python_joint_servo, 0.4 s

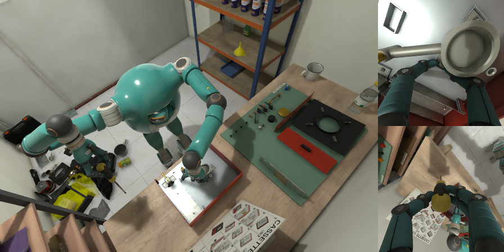R joints 136 111 -64 119 -65 108 82, 365 -363 298, 34 -1 -94, -74 61 -28, 22, tips 0 -21 144, 12 17 146, -12 20 146. L joints 118 22 -76 62 -86 90 102, 550 -72 37, 1 0 -100, 80 60 1, 42, tips 0 15 146, 12 -14 147, -12 -74 146. Torso joints 411. Base. Camera 836 -185 972, -50 24 -83, 60 79 -13
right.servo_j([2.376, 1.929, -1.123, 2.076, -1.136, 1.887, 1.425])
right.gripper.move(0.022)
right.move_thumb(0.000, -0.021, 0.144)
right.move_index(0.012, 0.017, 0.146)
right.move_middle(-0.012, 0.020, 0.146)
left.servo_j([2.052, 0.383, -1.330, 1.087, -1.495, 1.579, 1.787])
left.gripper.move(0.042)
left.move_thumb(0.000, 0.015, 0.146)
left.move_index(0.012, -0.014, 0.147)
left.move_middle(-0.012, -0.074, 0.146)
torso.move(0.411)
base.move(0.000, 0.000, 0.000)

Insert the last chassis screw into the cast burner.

right.gripper.move(0.008)
right.move_thumb(0.000, 0.014, 0.125)
right.move_index(0.012, -0.014, 0.130)
right.move_middle(-0.012, -0.013, 0.128)
left.servo_j([2.080, 0.387, -1.317, 1.077, -1.478, 1.607, 1.783])
left.gripper.move(0.043)
